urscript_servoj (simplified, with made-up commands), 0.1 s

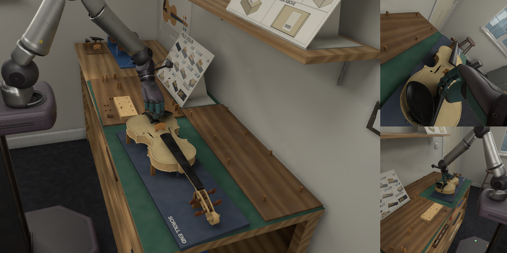R joints 11 33 12 104 123 -55 -56, 513 -126 136, 1 0 -100, 6 -100 0, 0, tips 14 38 124, 24 54 125, 6 51 124, -10 42 58, -22 41 53. Torso joints 708. Base. Camera 150 -1195 775, 37 77 -52, 92 -39 8
servoj([0.1992, 0.5764, 0.2093, 1.8206, 2.1540, -0.9641, -0.9758])
rq_move(255)
set_thumb([0.014, 0.038, 0.124])
set_index([0.024, 0.054, 0.125])
set_middle([0.006, 0.051, 0.124])
set_ring([-0.010, 0.042, 0.058])
set_little([-0.022, 0.041, 0.053])
set_torso([0.708])
set_base([0.000, 0.000, 0.0000])

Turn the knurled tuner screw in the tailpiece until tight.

servoj([0.1643, 0.7196, 0.1781, 1.5576, 2.4468, -1.3177, -0.7004])
rq_move(254)
set_thumb([0.015, 0.045, 0.122])
set_index([0.023, 0.053, 0.125])
set_little([-0.021, 0.041, 0.053])
set_base([0.000, 0.000, -0.0002])
